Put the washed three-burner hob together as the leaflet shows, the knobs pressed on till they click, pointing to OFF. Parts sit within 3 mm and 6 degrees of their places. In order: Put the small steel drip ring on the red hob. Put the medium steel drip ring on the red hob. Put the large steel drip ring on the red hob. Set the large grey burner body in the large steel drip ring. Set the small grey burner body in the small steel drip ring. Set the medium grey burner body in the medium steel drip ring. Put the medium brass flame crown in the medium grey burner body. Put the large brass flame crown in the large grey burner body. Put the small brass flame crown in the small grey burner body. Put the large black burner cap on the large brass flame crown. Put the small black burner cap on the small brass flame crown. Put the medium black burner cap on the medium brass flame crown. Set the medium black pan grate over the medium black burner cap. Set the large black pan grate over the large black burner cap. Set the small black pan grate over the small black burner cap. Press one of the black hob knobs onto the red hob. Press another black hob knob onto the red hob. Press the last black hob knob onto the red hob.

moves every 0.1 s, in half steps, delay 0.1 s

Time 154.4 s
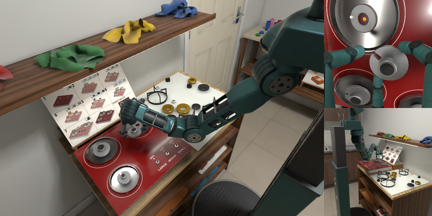C542 R454674412495599514548515414066t500467650i539523652m461523652e524648381

R496492558502464506500
R497490559505464509500
R500490560506466511500
R501500554509470511500
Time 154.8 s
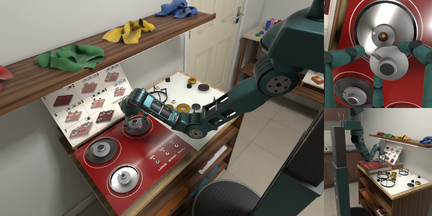C542 R453673425485598515567521429066t500467650i539523652m461523652e529651388

R500514547509476511500
R500530528505486506500
R500536513503494503500
R500526503
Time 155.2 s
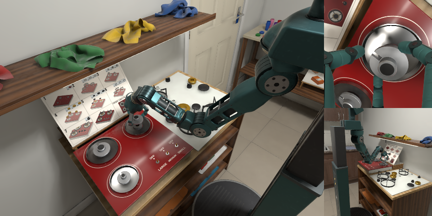C542 R453679430480597517572526436066t500467650i539523652m461523652e534654390

hold
hold
hold
hold
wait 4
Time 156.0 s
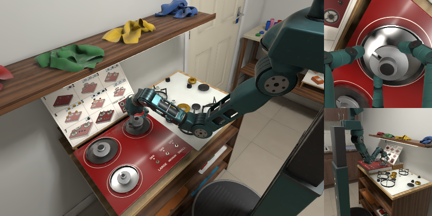C542 R453679430480596517572526436066t500467650i539523652m461523652e534655390

hold
R500500497
R499502493502500499500
R498504491
R498506494500500497500
hold
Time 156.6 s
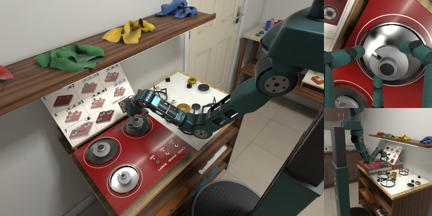C542 R452680429481597518572526436066t500467650i539523652m461523652e534655389

R500506500
R501510502
R503512500
R500510500
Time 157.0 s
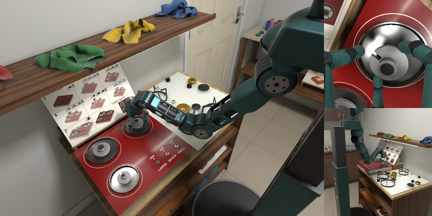C542 R453682429482597518573526436066t500467650i539523652m461523652e535655389

R500510500
R500508500
R500506500
hold
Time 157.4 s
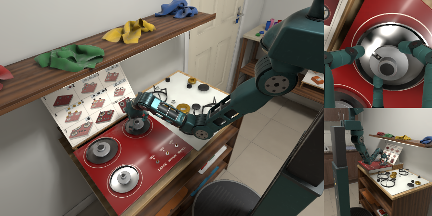C542 R452684429481597518573526436066t500467650i539523652m461523652e535656389

hold
hold
R500500500
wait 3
Rt500499501m514492497
Rt500495501i491495498m509495498
Rt500487502i499500500m501500500
Rt500484502i505503500m495503500
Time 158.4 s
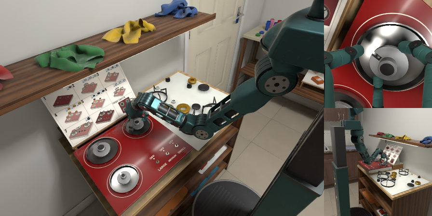C542 R452684429481597518573526436070t500462651i540523652m460523652e535656389

Rt500487501i505503500m495503500
Ri505503500m495503500
Ri502501500
Rm499500500
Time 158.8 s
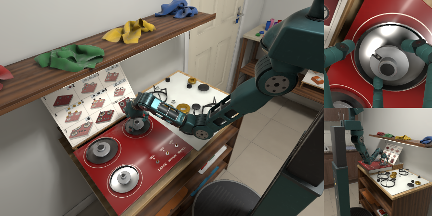C542 R452684429481597518573526436087t500449652i545526652m455526652e535656389

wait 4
R500486500
R501470502
R504450505500502500500
R509442511499506498500
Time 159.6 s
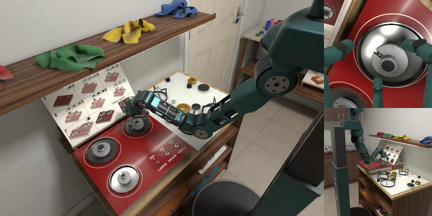C542 R453677429481597518572526435087t500449652i545526652m455526652e534655389

R521454532495516497500
R536478553491528495500
R545500564488534495500
R548510564488536495500
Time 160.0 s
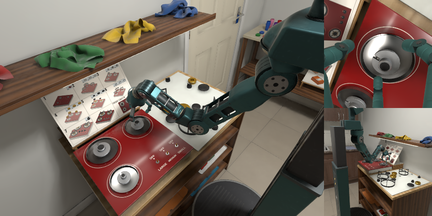C542 R459673438487598515561520423087t500449652i545526652m455526652e531652394

R550516563488536495500
R551518559491536495500
R552518556492536496500
R553518555492536496500
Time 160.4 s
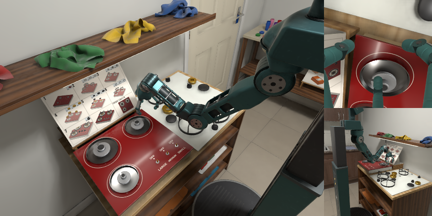C542 R470676450493599510540512409087t500449652i545526652m455526652e533651400

R555518553492536496500
R555516551492536496500
R555514548493536498500
R557514546493536498500
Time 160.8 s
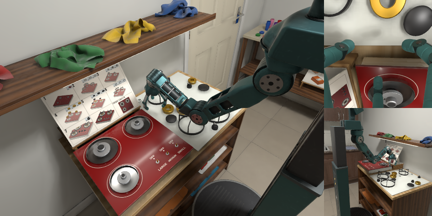C542 R483680462497600504512505401087t500449652i545526652m455526652e535650406

R558518545495536497500
R559522542495536497500
R552528537496532498500
R546532530496528498500
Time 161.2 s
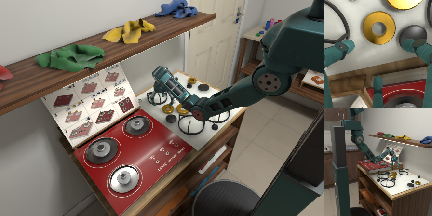C542 R494685470499600501487501401087t500449652i545526652m455526652e539650411

R532536520499518498500
R519536510499510498500
R508524504
R503508500500502500500
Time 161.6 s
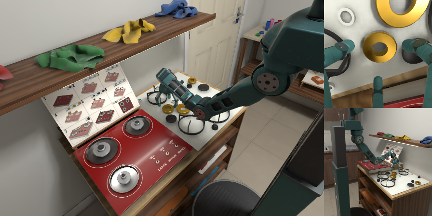C542 R498691472500600500481500402087t500449652i545526652m455526652e541651412

hold
R500500500
R499504498
R496520495
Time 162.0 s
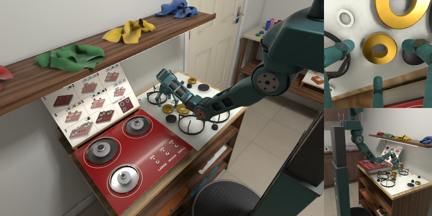C542 R498691472499600500480500402087t500449652i545526652m455526652e541651411

R495538491502500499500
R496544493
R497540497
R498528501
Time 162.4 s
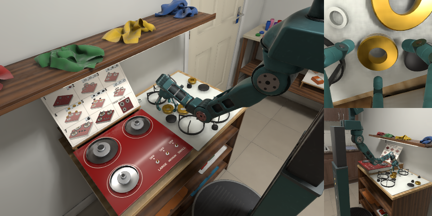C542 R497700471500600501480501402087t500449652i545526652m455526652e542652410

R500520500
R501510502
R500506500
hold
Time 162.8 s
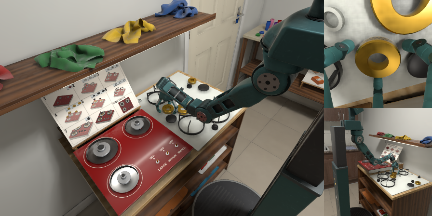C542 R497702471500600501480501402087t500449652i545526652m455526652e542653409

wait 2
Rt500506500i495497500m505497500
Rt500511500i490494500m510494500
Rt500512500i490494500m510494500
Rt500512500i490494500m510494500
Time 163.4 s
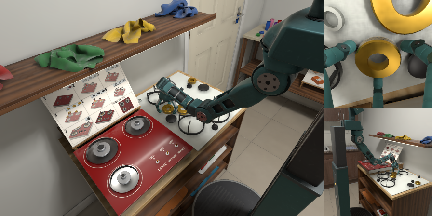C542 R497702471500600501480501402073t500456652i539523652m461523652e542653409

Rt500498500i501500500m510494500
Rt500503499i494497499m505497499
Rt500508498i488493497m510495497
Rt500514497i484490496m512493496
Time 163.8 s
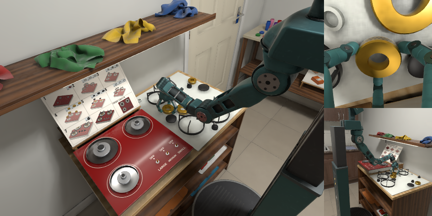C542 R497702471500600501480501402069t500456653i538522653m465520653e542653409

R498492501i485491496
R498480501
R489462496501496502500i486491496
R479450487500490500500i486491496
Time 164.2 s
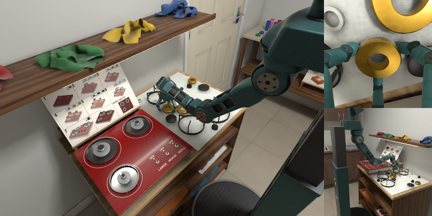C542 R497700471500600501480501402067t500457652i537521652m465520653e542652410

R461442472500482500500
R444442458499476498500i486491496
R434446446497470500500i486490496
R429452439498466501500i486490496
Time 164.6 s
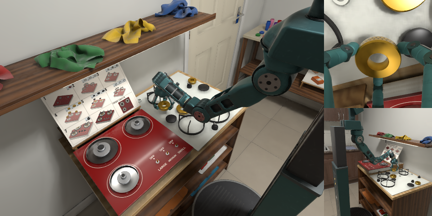C542 R486687463500600500497500400067t500457652i537521652m465520653e536650408

R431456435498464501500i486490496
R433456431500464500500i487490496
R436454429500464500500i487490496
R439458426500464500500i487490496
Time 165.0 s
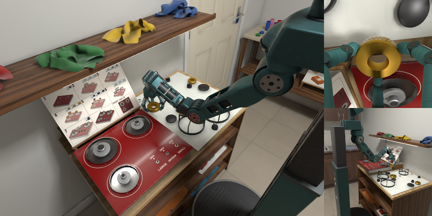C542 R474679451500600500519500402067t500457652i537521652m465520653e529647403

R442458424498464501500i487490496
R445460421498464501500i487489496m512492496
R453472425500466500500i487489496m512492496
R461490434500470500500i487489496m511492496
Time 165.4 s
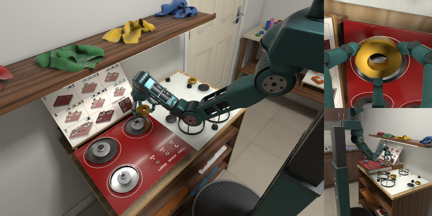C542 R461671433500600500547500411067t500457652i537521652m465520652e523644397

R473512452500478500500i487489496m511492496
R485530476i487489496m511492496
R495530494500496500500i487489496m511492497
R500516500i487489496m511492497
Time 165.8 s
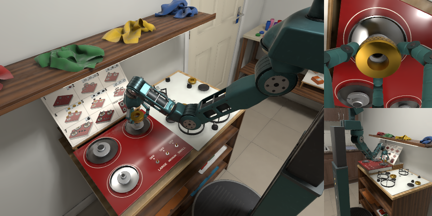C542 R457675427500600500555500417067t500457652i537521652m465520652e523646393

Ri488488496m511492497
Ri488488496m511492497
Ri488488496m511492497
R499500498i488488496m511492497
R496502495i488488496m511492497
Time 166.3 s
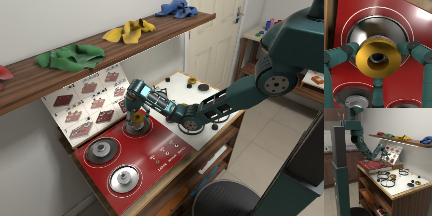C542 R457676427500600500556500417067t500457652i537521652m465520652e524646393

R494502492501500502500i488488496m511492497
R495502494i488488496m511492497
R499504496i488488496m510492497
R502506499i488488496m510492497
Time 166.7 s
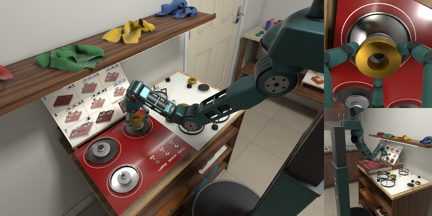C542 R456677425499600501556501417067t500457652i537521652m465520652e524646392

R500508500t500513497i488488496m510492497
R500510500i488488496m510492497
R500510500i488487496m510492497
R500510500i488487496m510492497
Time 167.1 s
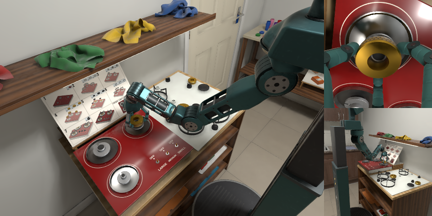C542 R456679425499600501556501417067t500458652i537521652m465520652e524647392

R501510502i488487496m510492497
R501510502i488487496m510492497
R500508500i488487496m510492497
Ri488487496m509492498
